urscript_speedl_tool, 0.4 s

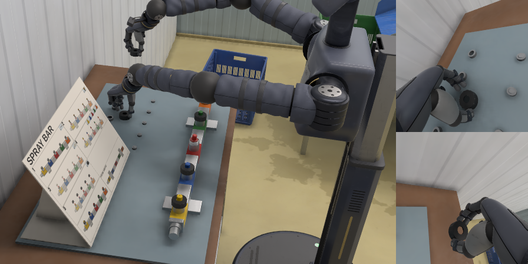R -191 910 1836, 0 100 0, -71 0 71, 35, tips 16 20 124, 23 70 125, 6 70 125, -10 43 56, -22 42 51. L -205 1024 1588, 0 100 0, 68 0 -74, 46, tips 15 -16 124, 24 -77 126, 6 -77 125, -10 -40 66, -21 -39 60. Camera 1063, 3 57 82, 100 -5 0

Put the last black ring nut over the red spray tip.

speedl(in_tool([0.000, 0.000, 0.000, 0.00, 0.00, 0.00]), a=5) # right
rq_move(203) # right
set_thumb([0.000, 0.000, 0.000]) # right
set_index([0.000, 0.000, 0.000]) # right
set_middle([0.000, 0.000, 0.000]) # right
set_ring([0.000, 0.000, 0.000]) # right
set_little([0.000, 0.000, 0.000]) # right
speedl(in_tool([0.000, 0.000, 0.026, 0.00, 0.00, 0.00]), a=5) # left
rq_move(168) # left
set_thumb([0.000, -0.011, 0.000]) # left
set_index([-0.001, 0.019, 0.000]) # left
set_middle([0.002, 0.016, 0.000]) # left
set_ring([0.000, 0.000, 0.000]) # left
set_little([0.000, 0.000, 0.000]) # left
